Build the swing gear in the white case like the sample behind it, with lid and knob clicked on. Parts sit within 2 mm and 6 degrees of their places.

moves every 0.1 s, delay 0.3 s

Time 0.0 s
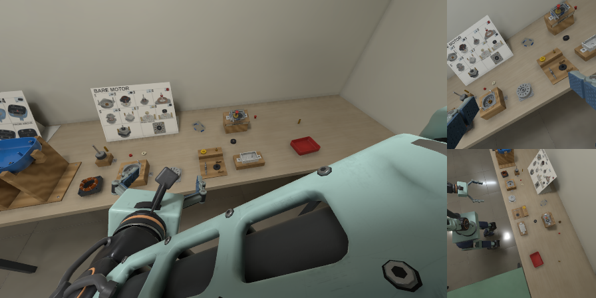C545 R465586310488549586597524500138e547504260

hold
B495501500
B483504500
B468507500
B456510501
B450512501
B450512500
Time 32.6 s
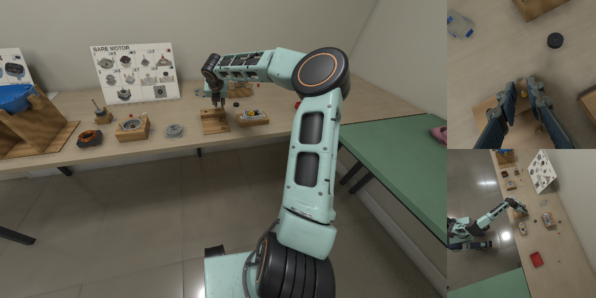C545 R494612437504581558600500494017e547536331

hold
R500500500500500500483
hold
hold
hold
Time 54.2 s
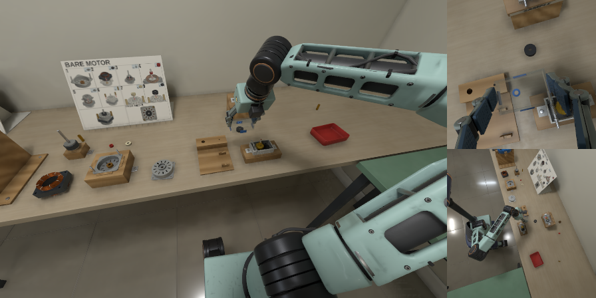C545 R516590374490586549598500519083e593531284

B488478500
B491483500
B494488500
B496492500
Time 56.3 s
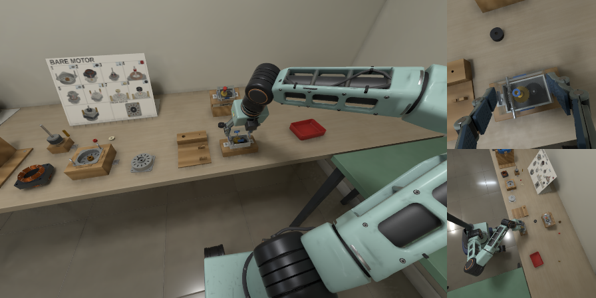C545 R515603375490587549598500520083e591532288

R500504500
R501505500
R501500500
hold
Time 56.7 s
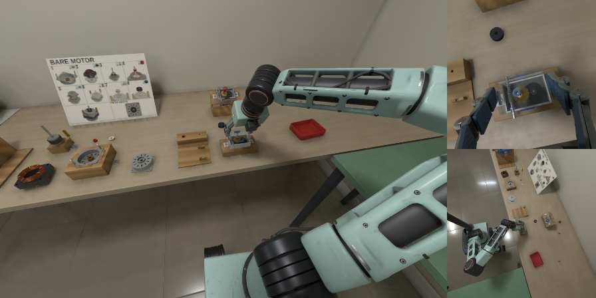C545 R515603375490586550598500520083e591532288

R500500501500500500500
R500500500
hold
hold
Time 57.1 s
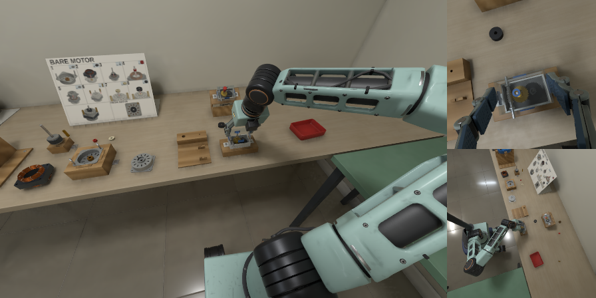C545 R515603375490587549598500520083e591532288

R500499500
R500498499
hold
hold
hold
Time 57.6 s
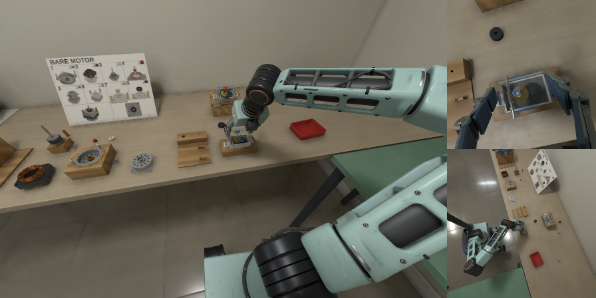C545 R515603375490586549598500520083e591532287

R500501500
R500502500
R500504500
R500505500
R500505500
R500504500
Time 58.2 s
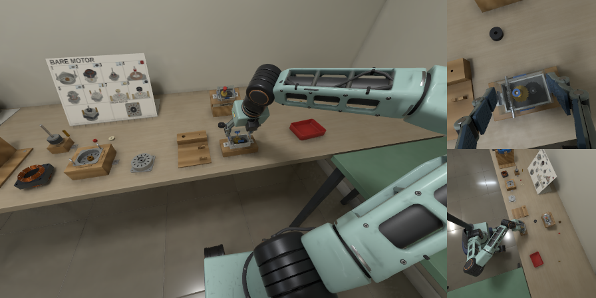C545 R515603375490586549598500520083e591532287

R500504500
R500504500
R500505500
R500505500
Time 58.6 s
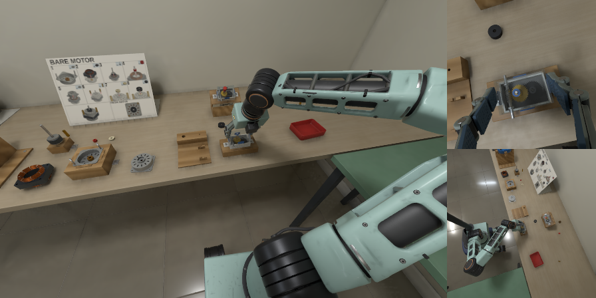C545 R515606375490586549598500520083e591532288

R500505500
hold
R500500500
hold
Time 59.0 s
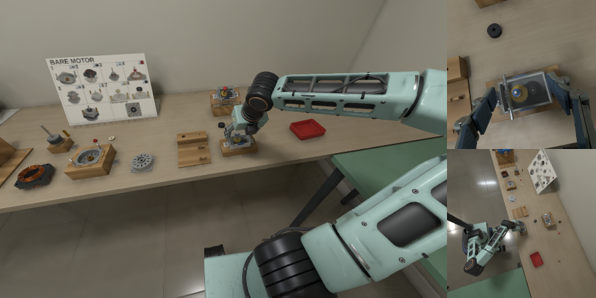C545 R515607375490586550598500520083e591532288

hold
hold
hold
hold
R499501501
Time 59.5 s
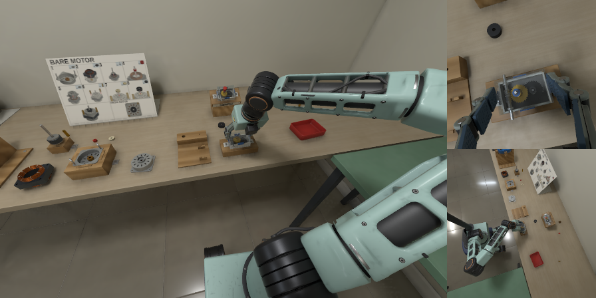C545 R515607375490586549598500520083e591532288

hold
R499501500
R499501498
R500501498
R502501499
R502501501
R501501502
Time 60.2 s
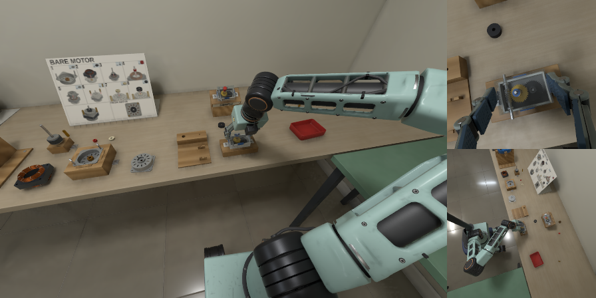C545 R515607375490586550598500520083e591531288

R499501502
R498501501
hold
R500502500
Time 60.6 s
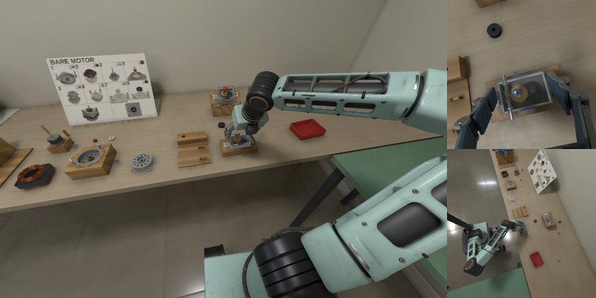C545 R515607375490587549598500520083e591532288

R500503500
R500504500
hold
hold
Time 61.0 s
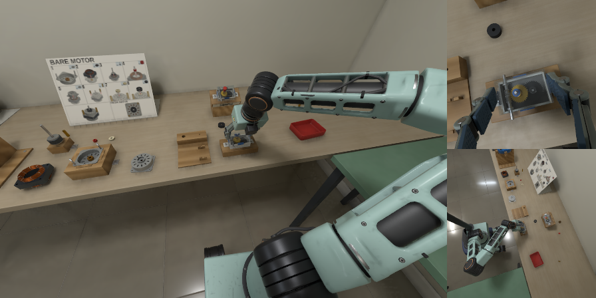C545 R515607375490586549598500520083e591531288

R500505500
R500506500
R500508500
R500510500
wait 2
R500506500
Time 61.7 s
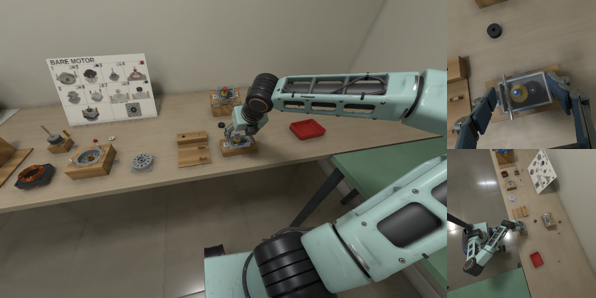C545 R515607375490586550598500520083e590531288

R500503500
R500501500
R500499500
hold
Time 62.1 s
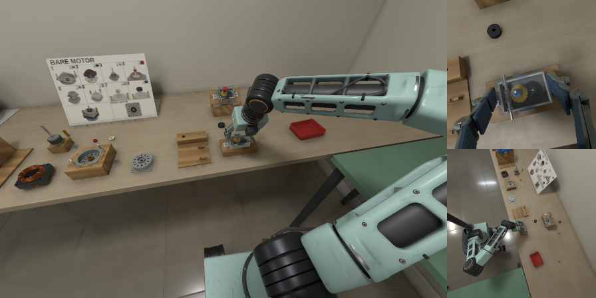C545 R515607375490586550598500520083e591531287

hold
R499500500
R500501500
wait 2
R500501500499500500519
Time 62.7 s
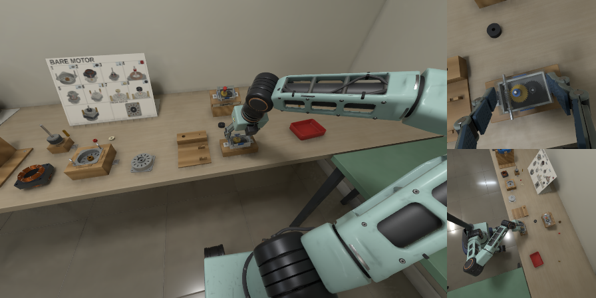C545 R515607375490586550598500520083e590531287

hold
hold
R499500500500500500500
hold
R500500500
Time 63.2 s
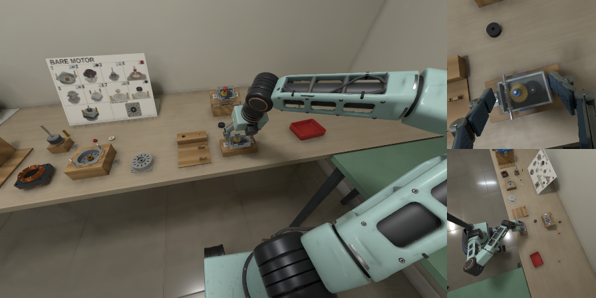C545 R515607375490587549598500520102e590531288

hold
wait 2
R500493500
R501485502
R507482512e503504502
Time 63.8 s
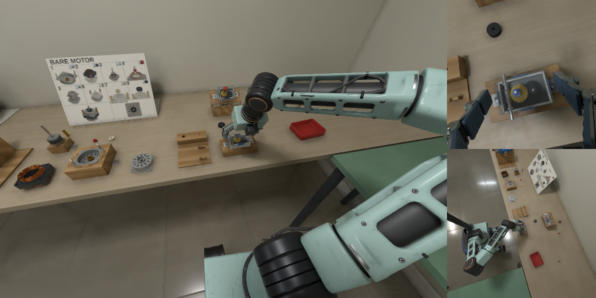C545 R515607375490587549598500520102e590531288

R514484524501500500460e504507508
R520489536502501500460e503508511
R525492544502502500460e501508515
R526495546503503500460e501510517
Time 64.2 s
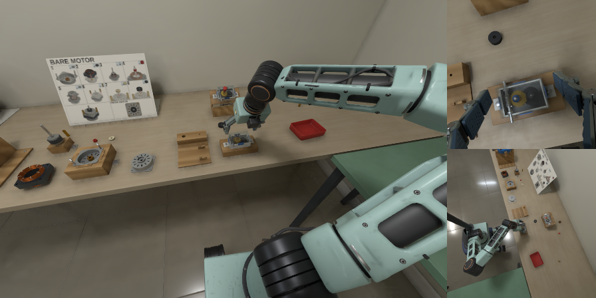C545 R518601380490586549598500520100e591533289

R526497546504503500500
R527499547504503500500
R527499548504503500500
R525499549504503500500
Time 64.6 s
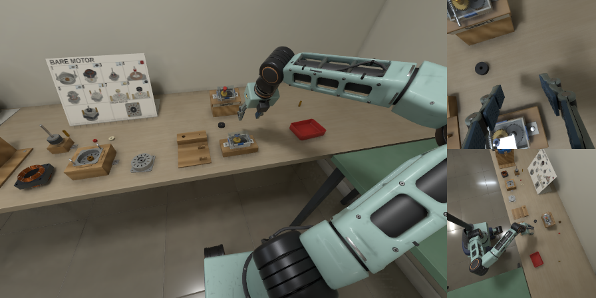C545 R529598400492585552599500516051e592537296

R522500549504502500500
R519499550504502500500
R516499551504503500500
R512499554505503500500e486519534
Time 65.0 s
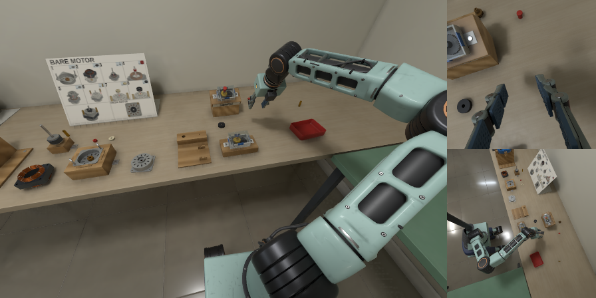C545 R539598418493583555599500513050e591541304

R506499554505503500500
R499499553504503500500
R491500553504503500500
R487504552505503500500
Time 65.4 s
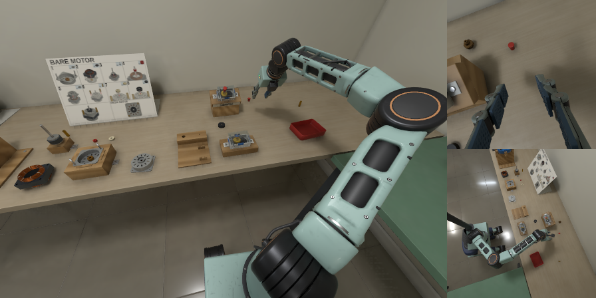C545 R545598443494580560600500509050e584551321

R485509550505503500500
R487517540504502500500
R491523527503502499500
R496523516
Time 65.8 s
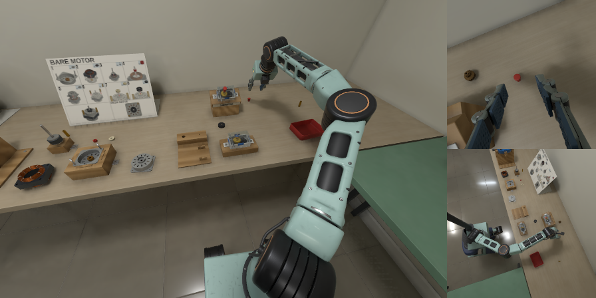C545 R542600463496578563600501506050e572557334

R497520507
R500510502
R500503500
hold
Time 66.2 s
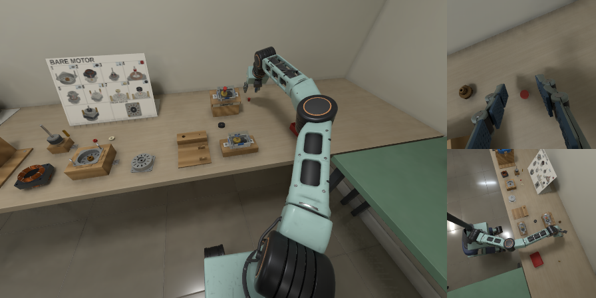C545 R539610473498576564600500504050e560567343

hold
R499510502500500500480
R498521503
R498524503
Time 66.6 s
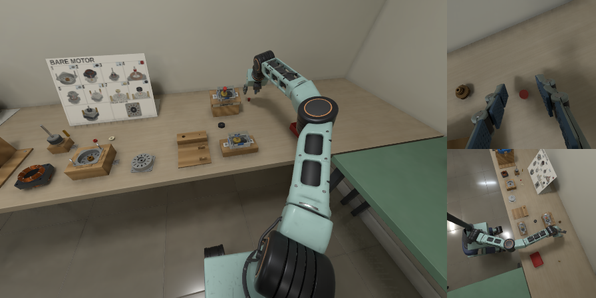C545 R539611473498576565600500504050e561567343

R499516501
R500508500
hold
hold
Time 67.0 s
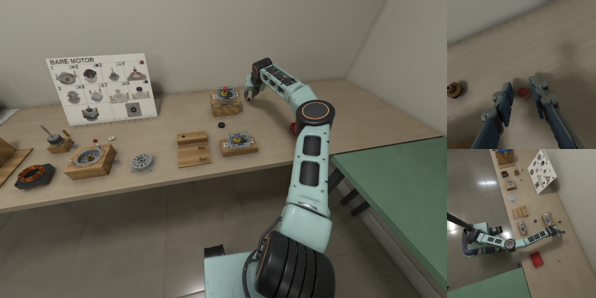C545 R538619474498576565600500504030e562570344

hold
R500500500500500500470
hold
hold
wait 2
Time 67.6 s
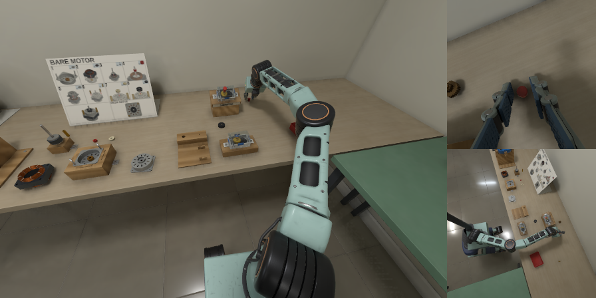C545 R538620474498576565600500504028e562571344

hold
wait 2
R500485499
R500468497500501500500
R500455491500504500500
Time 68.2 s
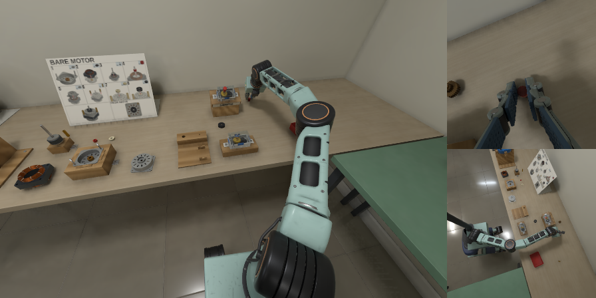C545 R538620474498576565600500504017e562571344

R500454485500506500500
R501458474500507500500
R501466463500507500500
R501480454499507500500
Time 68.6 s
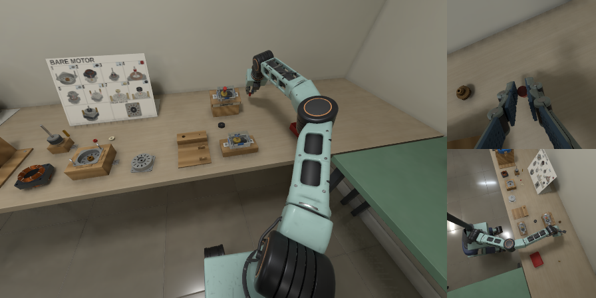C545 R538606472500576565600500500017e561561341

R500492448499508501500
R497499447499508501500e520472467
R493501447498507500500
R490502448498507500500
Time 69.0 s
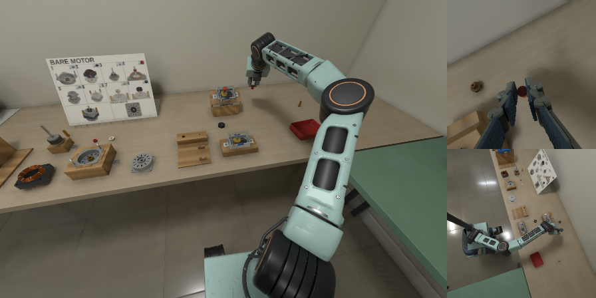C545 R538594458507575566600500490017e568549332

R487502447498508501500
R485501448498508501500
R482501449498508500500
R482501450498508500500e489479479
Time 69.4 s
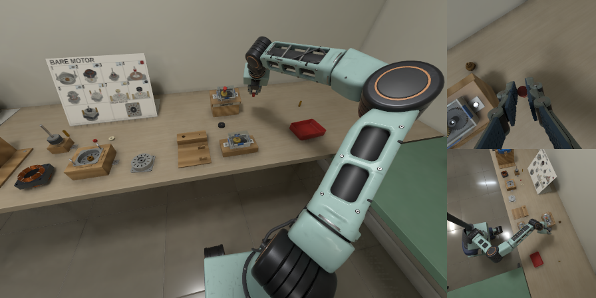C545 R535593435514575565598500479017e575537317

R480501449499508500500e488480479
R480501450499508500500
R479501451499508500500
R479502452498508501500
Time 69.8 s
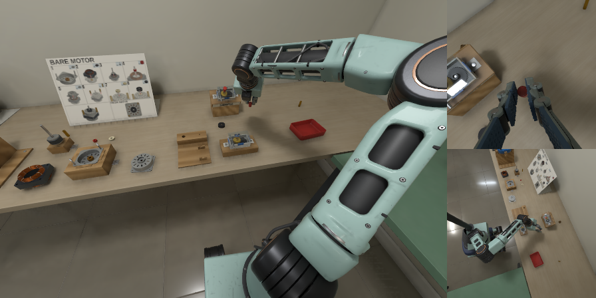C545 R528593412521575562595500468017e572525305

R479503452498507501500e485486485
R482504458499505500500e489490488
R485505464499504500500e491493491
R489508474
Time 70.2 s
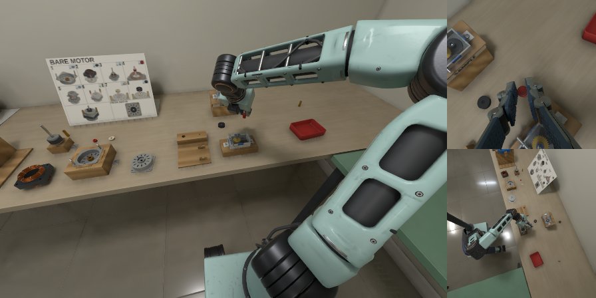C545 R518594388529575559590501456017e563515294

R492509484
R496506494
hold
hold
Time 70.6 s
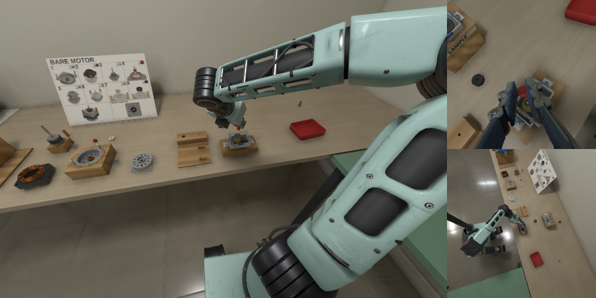C545 R513596375532575557587500452017e560513291

R499500500
hold
R500501500
R501501500
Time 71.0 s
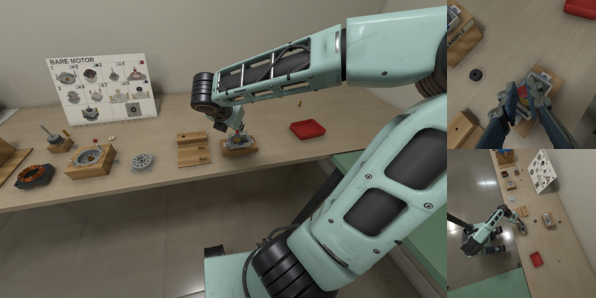C545 R512597374531576557588500452017e560513291

R501501501
R501502501
R500503500
R500504499
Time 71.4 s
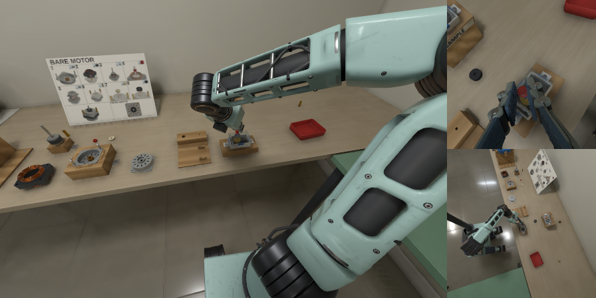C545 R512598374531576557588500452017e560513291

R500505500
R500504500
R500504500
R500504500
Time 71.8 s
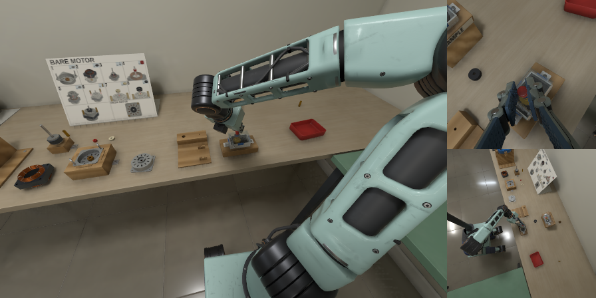C545 R512599374531576557588500452017e559513291

R500504500
R500505500
R500500500
hold
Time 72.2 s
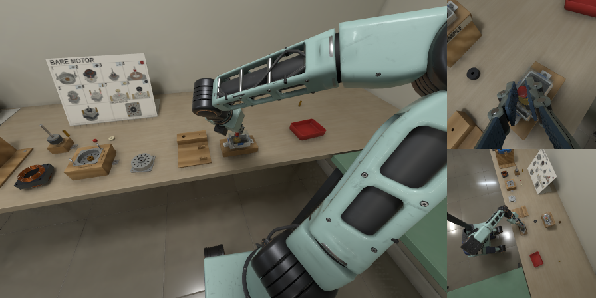C545 R512600374531576557588500452017e559512292

hold
hold
hold
hold
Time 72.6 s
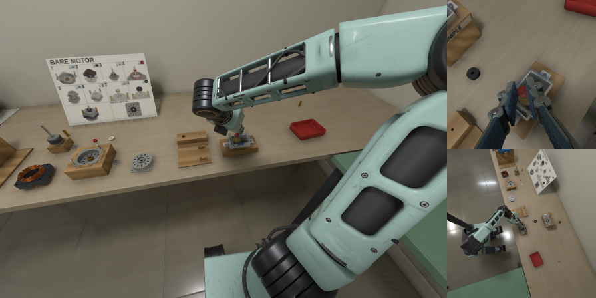C545 R512600374531576557588500452017e559512291

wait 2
R500499500
hold
R500499500
R500501500
hold
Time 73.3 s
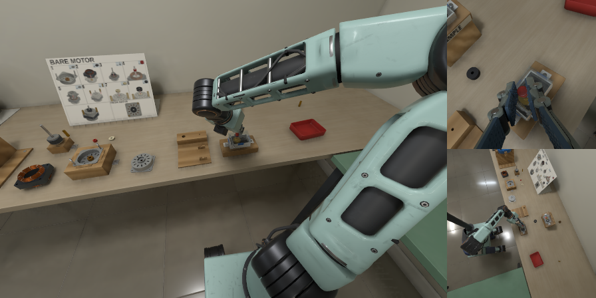C545 R512600374531576557588500452017e559512291

R500501500
hold
hold
R500501500500500500517
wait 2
